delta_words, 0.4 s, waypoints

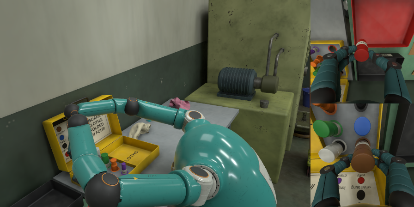R -404 655 1021, 0 100 0, -53 0 -85, 38, tips 0 -27 145, 12 29 147, -12 26 146. L -284 588 743, -1 100 0, -58 0 -81, 25, tips 0 21 145, 12 -20 146, -12 -21 146. Base. Camera 1643, -2 37 93, 100 6 0

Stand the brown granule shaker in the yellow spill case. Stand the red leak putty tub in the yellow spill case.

R left 1 down 18 away 1 close 15t500517495i500486496m500488497 L right 0 close 14t500484494i500512496m500513496 B500500500
